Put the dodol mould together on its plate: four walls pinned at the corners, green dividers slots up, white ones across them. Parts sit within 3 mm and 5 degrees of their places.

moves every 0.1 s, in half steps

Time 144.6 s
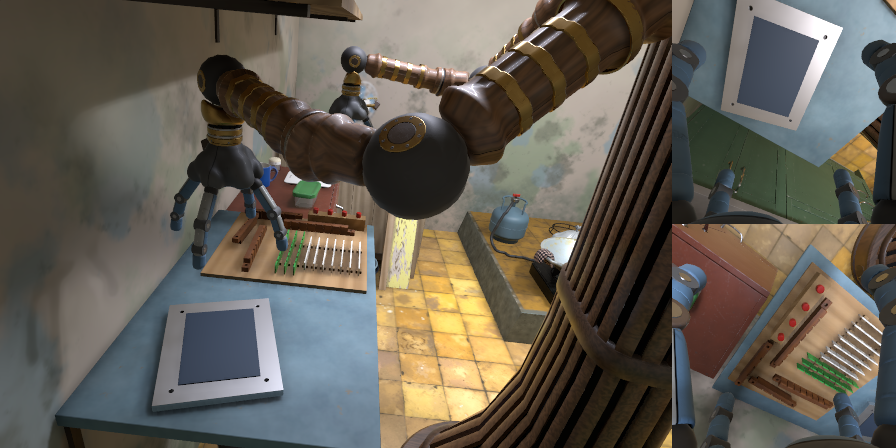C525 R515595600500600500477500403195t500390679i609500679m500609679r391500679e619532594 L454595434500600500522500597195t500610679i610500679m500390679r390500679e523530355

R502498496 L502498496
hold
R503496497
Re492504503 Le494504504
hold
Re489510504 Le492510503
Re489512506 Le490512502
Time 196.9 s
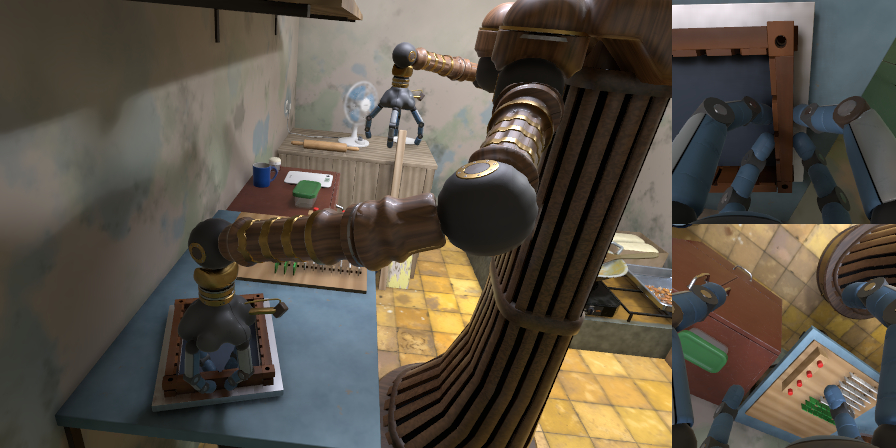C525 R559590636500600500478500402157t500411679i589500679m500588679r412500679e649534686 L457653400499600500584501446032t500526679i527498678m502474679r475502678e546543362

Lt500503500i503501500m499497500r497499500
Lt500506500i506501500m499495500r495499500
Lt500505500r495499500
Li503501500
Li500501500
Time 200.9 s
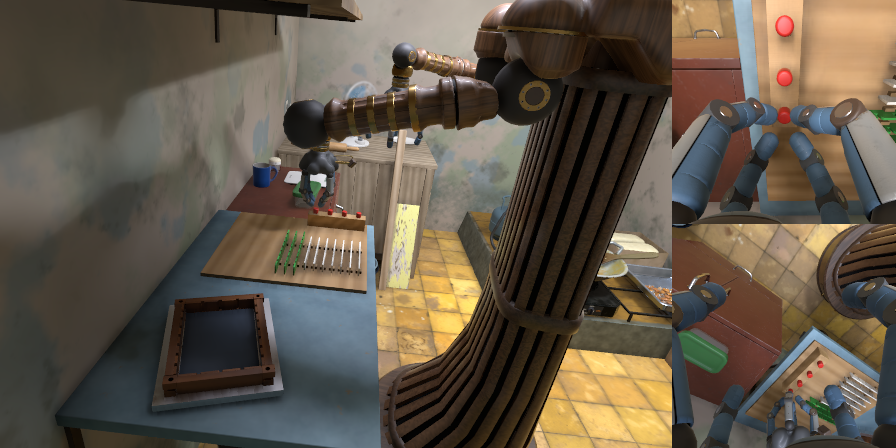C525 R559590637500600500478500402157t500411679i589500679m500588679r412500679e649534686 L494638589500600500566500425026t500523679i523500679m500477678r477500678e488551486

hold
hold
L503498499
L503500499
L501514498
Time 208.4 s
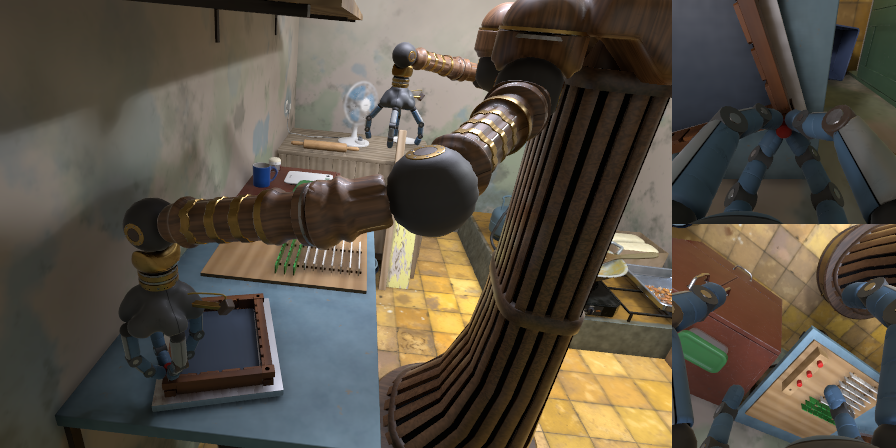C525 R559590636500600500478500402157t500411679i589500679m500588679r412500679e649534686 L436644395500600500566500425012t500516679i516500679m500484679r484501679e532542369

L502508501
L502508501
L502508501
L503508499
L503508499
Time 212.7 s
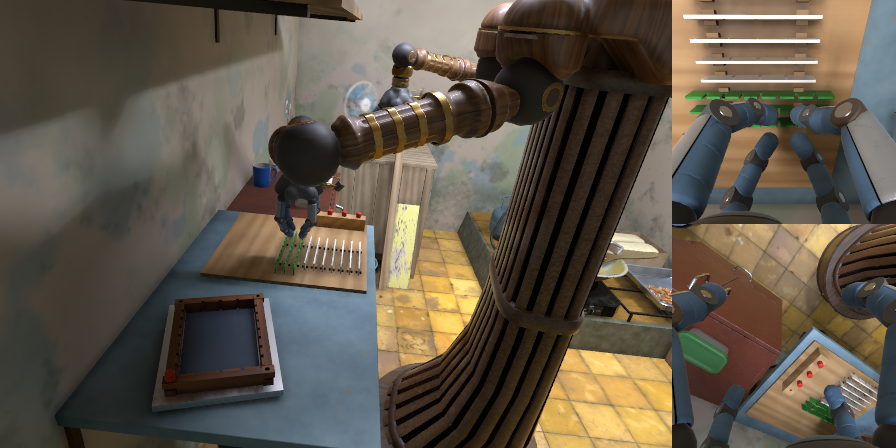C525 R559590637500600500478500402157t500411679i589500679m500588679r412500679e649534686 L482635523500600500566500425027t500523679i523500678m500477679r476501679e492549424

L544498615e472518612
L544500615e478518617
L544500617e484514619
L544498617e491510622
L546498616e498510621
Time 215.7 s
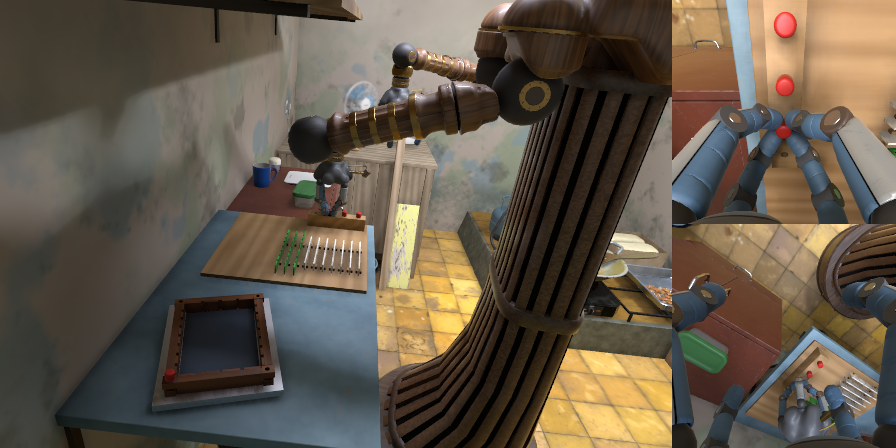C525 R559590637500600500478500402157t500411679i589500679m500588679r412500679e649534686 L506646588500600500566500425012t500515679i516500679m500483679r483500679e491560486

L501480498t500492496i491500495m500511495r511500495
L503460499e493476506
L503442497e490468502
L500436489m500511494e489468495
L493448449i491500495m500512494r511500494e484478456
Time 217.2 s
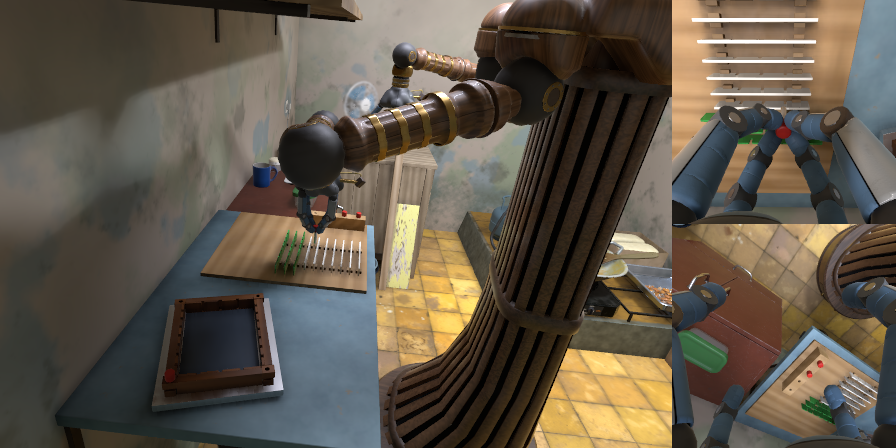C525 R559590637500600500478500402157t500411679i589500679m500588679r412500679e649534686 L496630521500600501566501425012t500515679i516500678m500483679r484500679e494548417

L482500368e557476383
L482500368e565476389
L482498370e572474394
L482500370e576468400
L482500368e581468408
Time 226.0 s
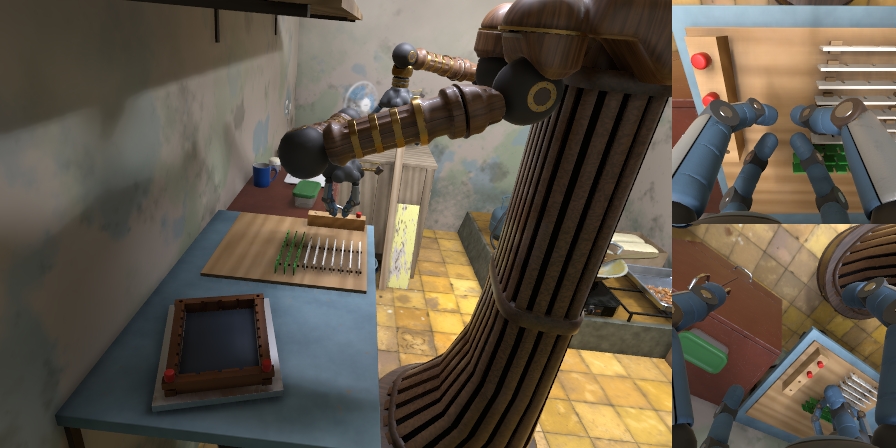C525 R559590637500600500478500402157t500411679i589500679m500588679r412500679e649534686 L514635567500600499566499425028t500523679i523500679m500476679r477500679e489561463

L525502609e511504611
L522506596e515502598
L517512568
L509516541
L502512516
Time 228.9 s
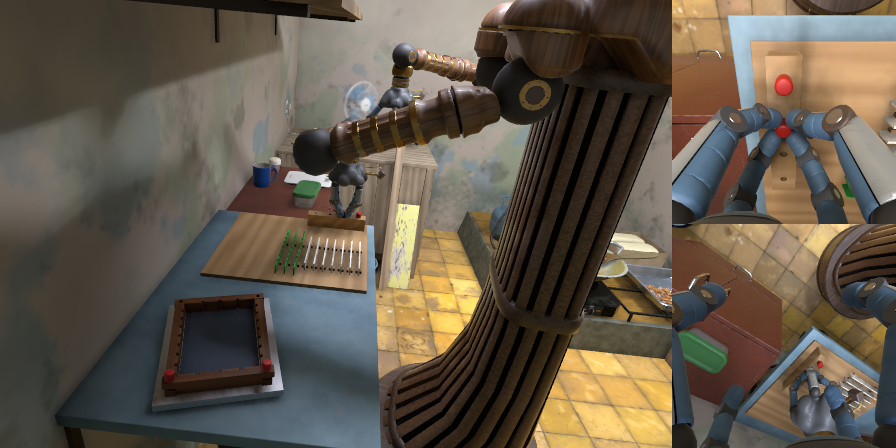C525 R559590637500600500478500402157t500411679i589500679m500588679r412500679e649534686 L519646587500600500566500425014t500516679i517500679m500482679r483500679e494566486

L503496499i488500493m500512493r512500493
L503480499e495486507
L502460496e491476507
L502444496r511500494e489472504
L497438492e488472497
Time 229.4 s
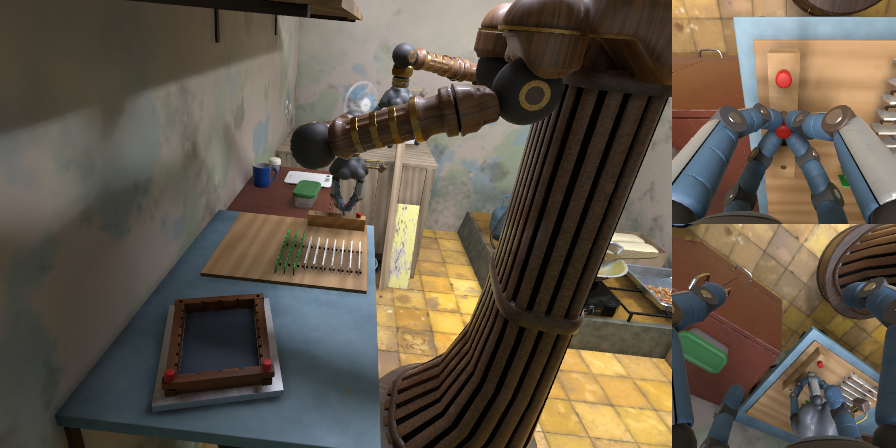C525 R559590637500600500478500402157t500411679i589500679m500588679r412500679e649534686 L519640587500600500566500425012t500515678i516500678m500483678r484500678e492562486

L473448460e483476464
L449464426e479480428
L434480404e482488401
L427492395e488492395
L426498392e494490393
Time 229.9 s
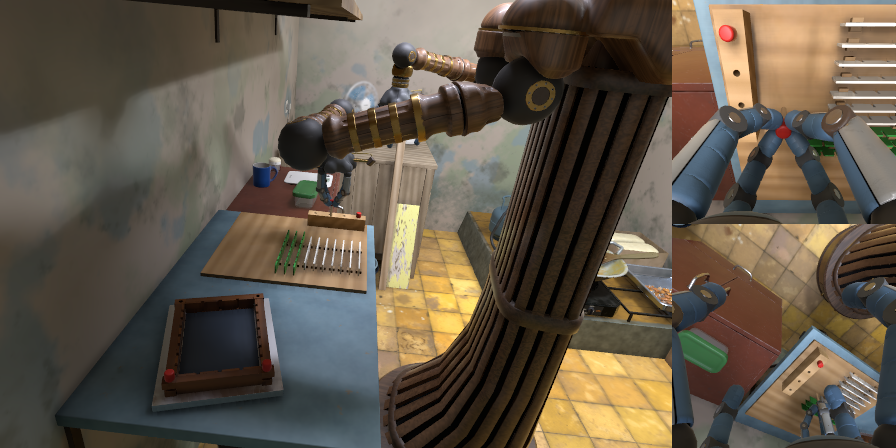C525 R559590636500600500478500402157t500411679i589500679m500588679r412500679e649534686 L505630568500600501566501425012t500515678i516500678m500483678r484500678e488557465

L427500395e499488395
L428500398e506490400
L428498398e511490403
L427498395e514486406
L426498392e517482409
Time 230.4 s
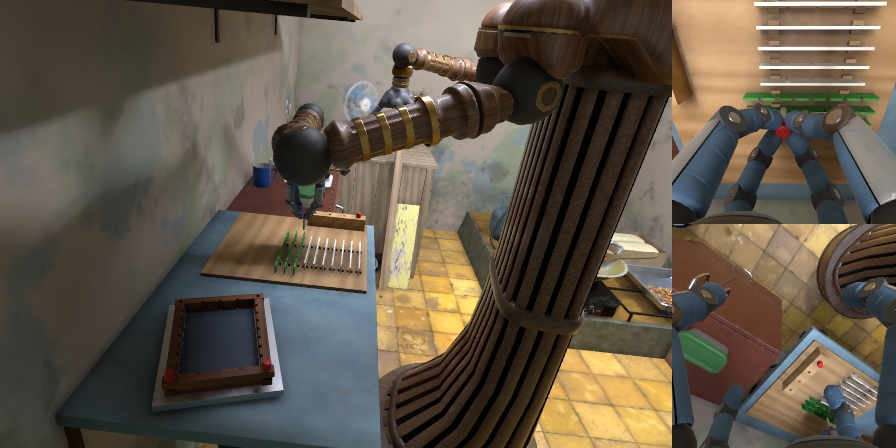C525 R559590637500600500478500402157t500411679i589500679m500588679r412500679e649534686 L484630540500600501566500425012t500515678i516500678m500483678r484500678e490554435

L426498394e521484415
L427498395e523482421
L427500395
L427498395
L427498395e526484439
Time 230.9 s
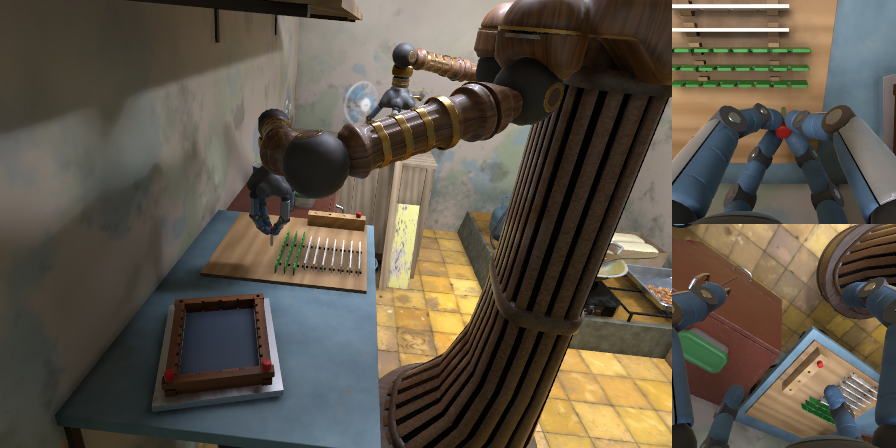C525 R559590637500600500478500402157t500411679i589500679m500588679r412500679e649534686 L464630511500600500566500425012t500515678i516500678m500483678r484500678e497551412

L427498395e522478449
L427498395
L427498395
L427498395e519488467
L427498397e514484473
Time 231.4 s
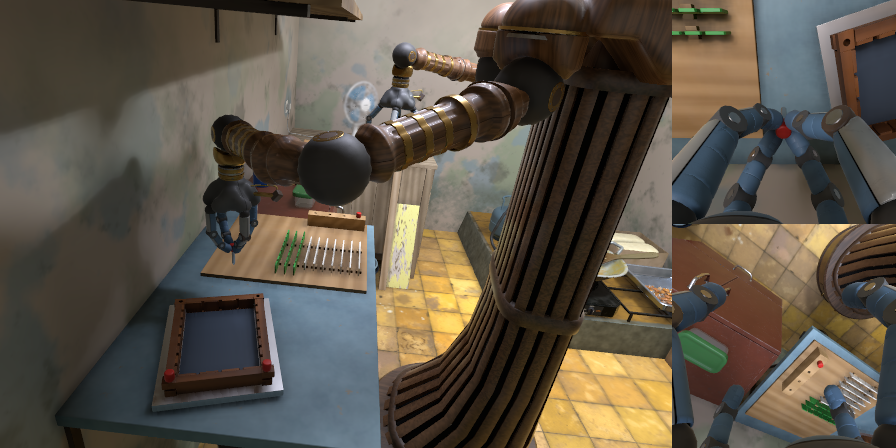C525 R559590636500600500478500402157t500411679i589500679m500588679r412500679e649534686 L443630483501600500566500425012t500515678i516500678m500483678r484500678e504546399

L427500397e510488481
L429500396e508492486
L434504404e506496492
L444512417
L465520446
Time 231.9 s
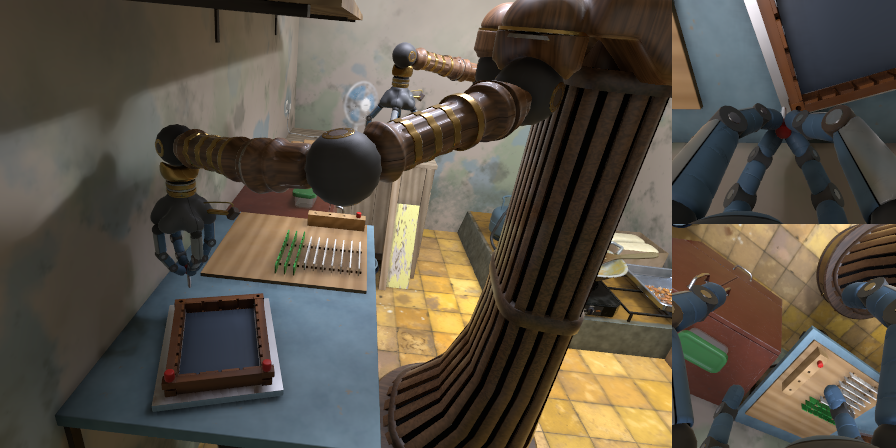C525 R559590636500600500478500402157t500411679i589500679m500588679r412500679e649534686 L424632456501600501566500425012t500515678i516500678m500483678r484500678e506545394

L483524473
L495518491
hold
hold
hold
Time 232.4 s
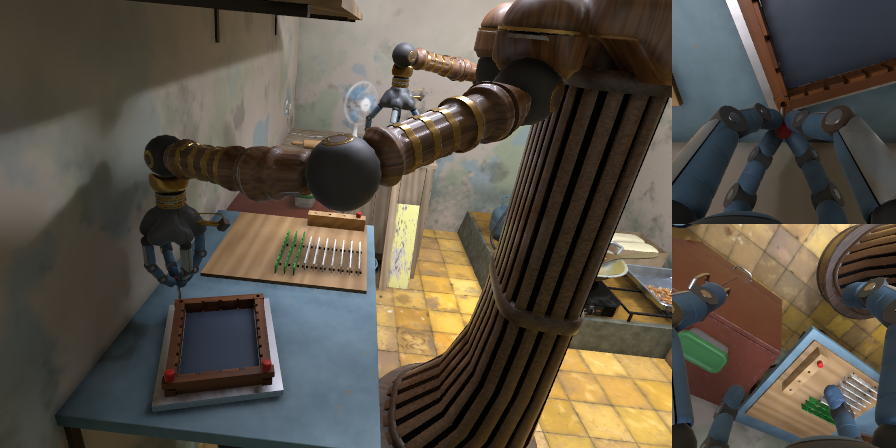C525 R559590636500600500478500402157t500411679i589500679m500588679r412500679e649534686 L421635453500600500566500425012t500515678i516500678m500483678r484500678e507547395

hold
hold
hold
L502498501
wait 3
L503502499
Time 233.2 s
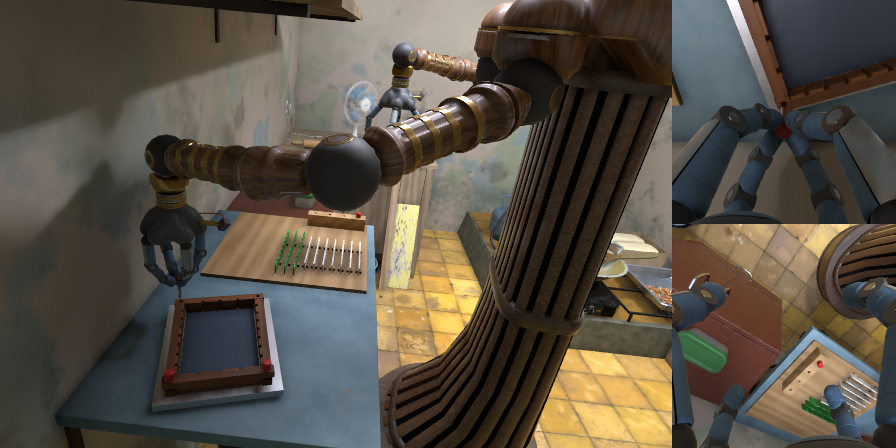C525 R559590636500600500478500402157t500411679i589500679m500588679r412500679e649534686 L421635453500600500566500425012t500515678i516500678m500483678r484500678e507547395

L505506498
L505508498
L505508498
L503508499
L503508499
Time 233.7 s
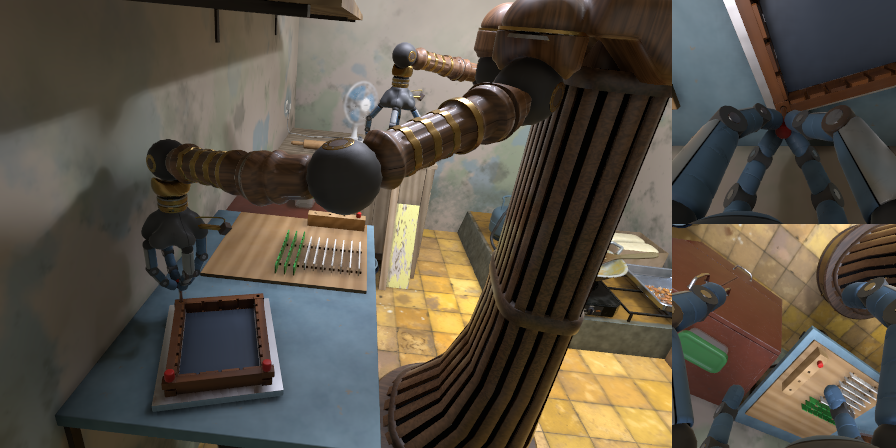C525 R559590636500600500478500402157t500411679i589500679m500588679r412500679e649534686 L422638453500600500566500425012t500515678i516500678m500483678r484500678e507548395

L502508501e495498507
L501508498
L501508498
L501508498
L500508500
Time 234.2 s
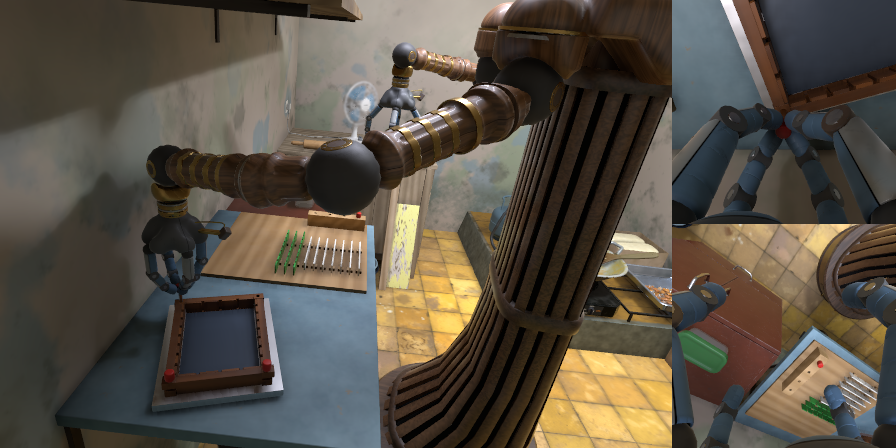C525 R559590636500600500478500402157t500411679i589500679m500588679r412500679e649534686 L421641453500600500566500425012t500515678i516500678m500483678r484500678e507549396

L500508500
L502510501
L504510500
L504510500
L503508499
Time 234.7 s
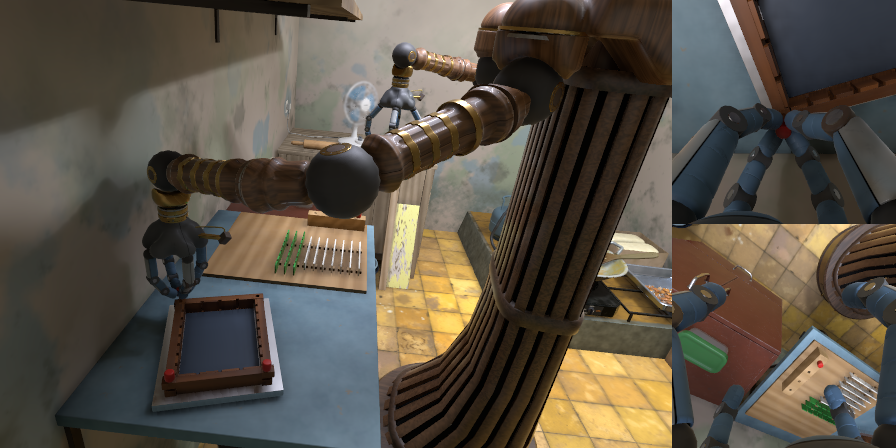C525 R559590636500600500478500402157t500411679i589500679m500588679r412500679e649534686 L421644453500600500566500425012t500515678i516500678m500483678r484500678e507551396

L503508499
L503510499
L503510499
L503508499
L503508499
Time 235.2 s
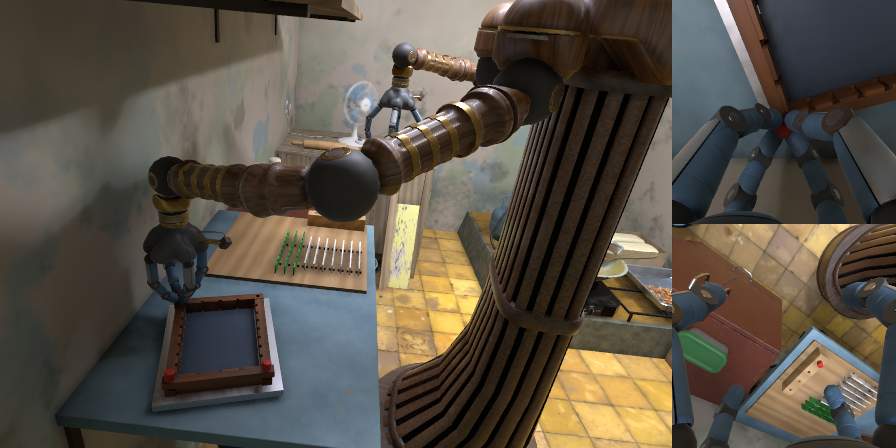C525 R559590636500600500478500402157t500411679i589500679m500588679r412500679e649534686 L422646453500600500566500425012t500515678i516500678m500483678r484500678e507552397

L503508499
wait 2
L502500501
Lt500493496m500510494
hold
Lt500496498i494500496m500506497r506500496
Lt500499500i499500500m500501500r501500500
Lt500501500i501500500m500499500r499500500
Lt500502500i501500500m500499500r499500500
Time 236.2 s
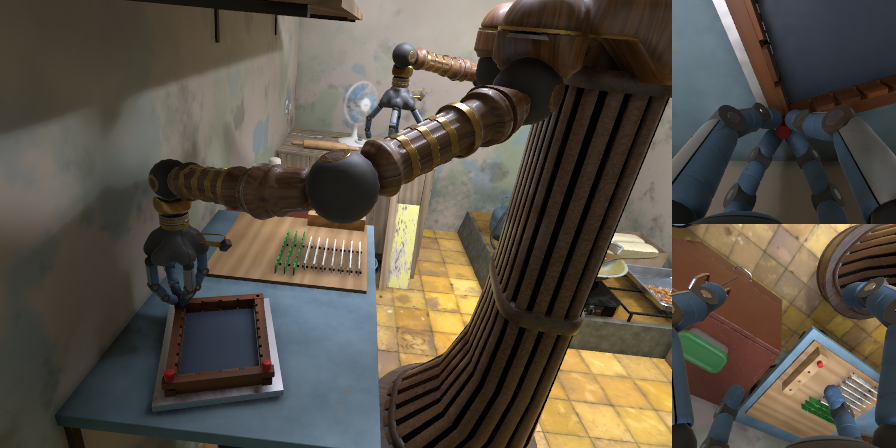C525 R559590636500600500478500402157t500411679i589500679m500588679r412500679e649534686 L422648453500600500566500425014t500516679i517500679m500482679r483500679e507553397

Lt500502500i502500500m500498500r498500500
Lt500503500i503500500m500497500r497500500
Lt500507500i506500500m500494500r494500500
Lt500508500i506500500m500496500r493500500
Lt500507500i506500500r493500500
Lt500505500i503500500r498500500
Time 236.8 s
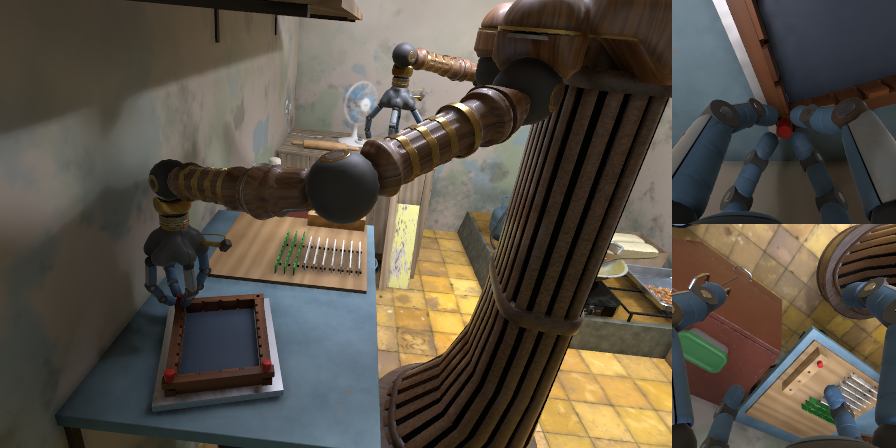C525 R559590636500600500478500402157t500411679i589500679m500588679r412500679e649534686 L422648453500600500566500425027t500523678i522500678m500477679r477500678e507553397

L501490498t500503501i501500501
L501470498r502500500
L511450509t500498500i499500500e497472492
L530438530t500497500e498468488
L550446556t500497500e499478493
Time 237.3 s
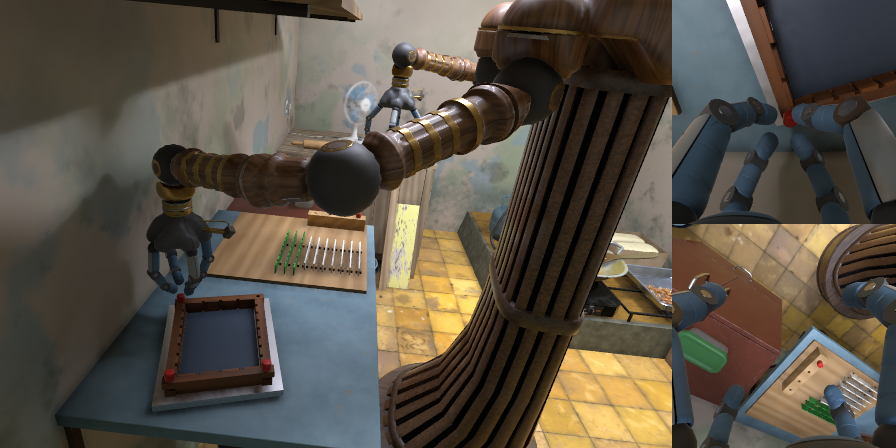C525 R559590636500600500478500402157t500411679i589500679m500588679r412500679e649534686 L424639456500600500566500425029t500525679i524500679m500477679r477500678e507548395

L567468578e493494506
L575488593e489504515
L578498597e487510520
L581500596e485514526
L581500596e482514532
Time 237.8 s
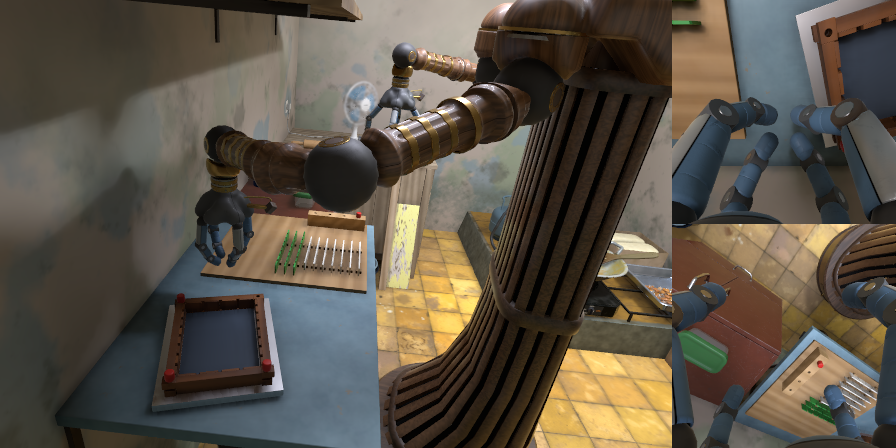C525 R559590637500600500478500402157t500411679i589500679m500588679r412500679e649534686 L444635481499600500566500425027t500524679i523500679m500477679r477500678e505548397

L581498596
L579498595
L579500595e474518550
L579500595e472514555
L580498593e473520563
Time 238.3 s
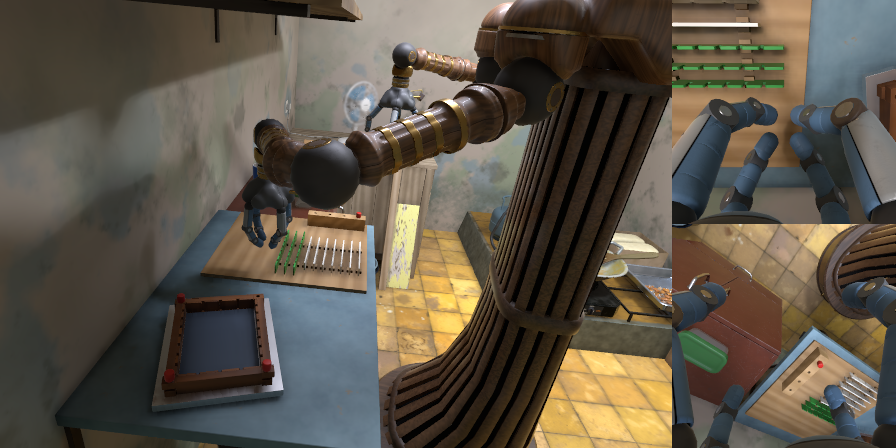C525 R559590637500600500478500402157t500411679i589500679m500588679r412500679e649534686 L466635507499600500566500425027t500524679i523500679m500477679r477500678e499553409

L580498593e473520569
L581500596e472520575
L581500596e474520580
L580498593e478522586
L580498593e480520592
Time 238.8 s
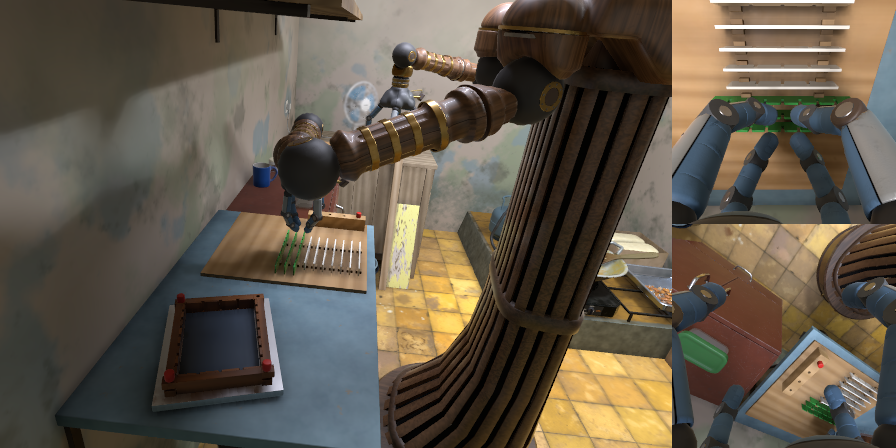C525 R559590637500600500478500402157t500411679i589500679m500588679r412500679e649534686 L486635531500600499566500425027t500524679i523500679m500477679r477500678e492558430

L580500593e483520595
L578498592e487518601
L580498593e493518603
L580500593e497516608
L580500593e503514610
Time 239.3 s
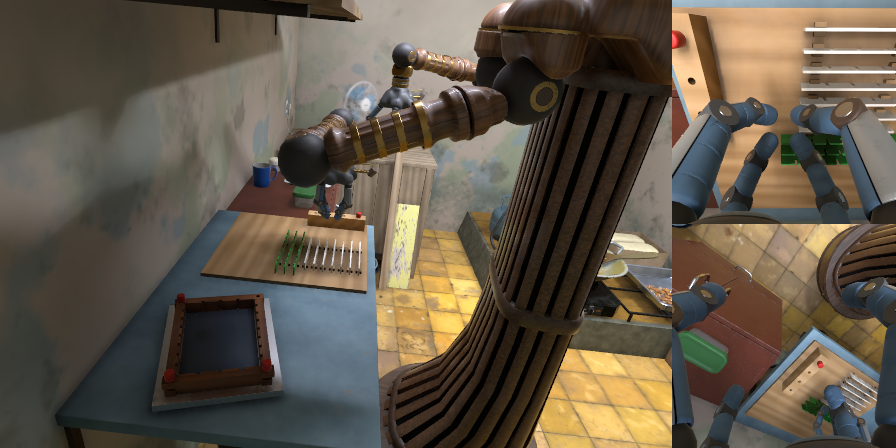C525 R559590637500600500478500402157t500411679i589500679m500588679r412500679e649534686 L510635560500600499566500425027t500524679i523500679m500477679r477500678e489562458

L580498593e509512611
L577500589e515512607
L568504581e520512596
L556510563e520512576
L537516540e516510548
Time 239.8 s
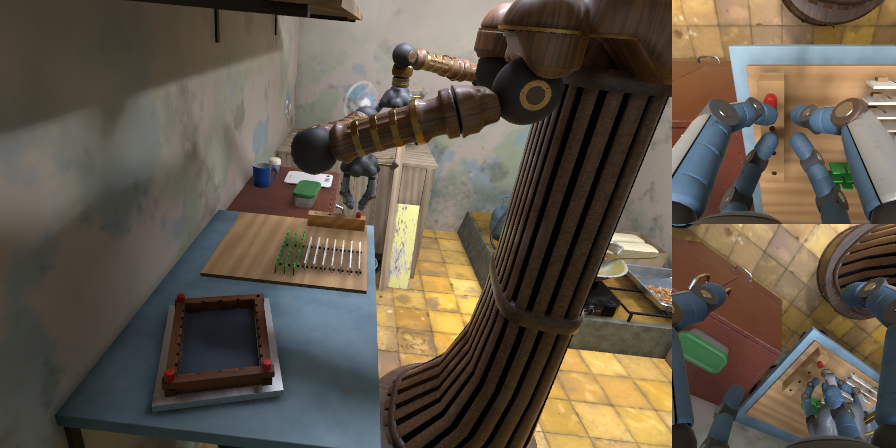C525 R559590637500600500478500402157t500411679i589500679m500588679r412500679e649534686 L529636584500600499566499425027t500524679i523500679m500477679r477500678e494565486

L520516519
L507508505
L501502498
hold
hold
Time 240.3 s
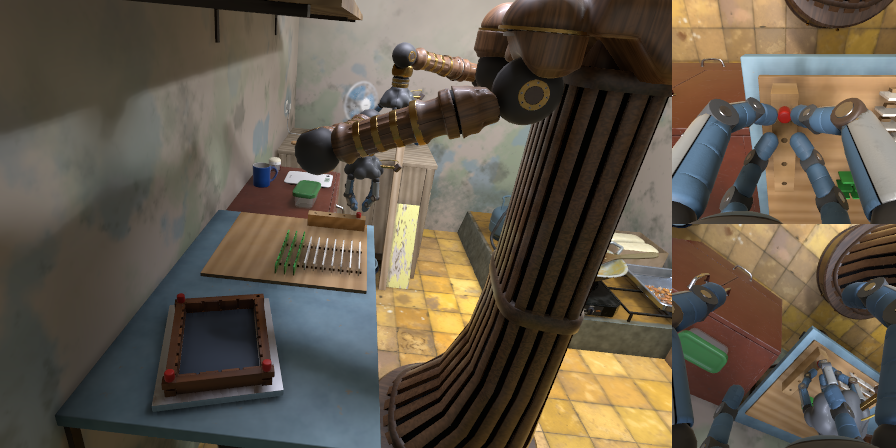C525 R559590636500600500478500402157t500411679i589500679m500588679r412500679e649534686 L531638587500600500566500425027t500524679i523500679m500477679r477500678e495567489

hold
hold
L502498496
hold
hold
hold
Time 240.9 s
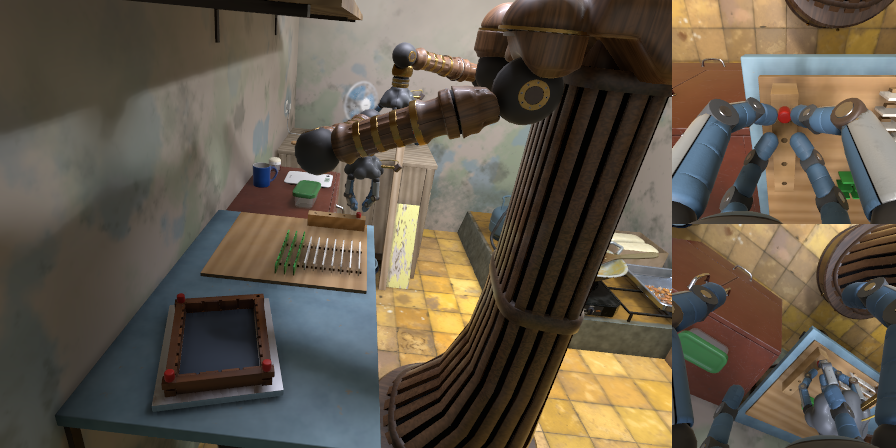C525 R559590637500600500478500402157t500411679i589500679m500588679r412500679e649534686 L531638587500600500566500425027t500524679i523500679m500477679r477500678e495567489

L502514496
L502528496
L502534496
L502530496t500497500i498500500m500503500r502500500
L502518496t500495500i496500500m500505500r504500500
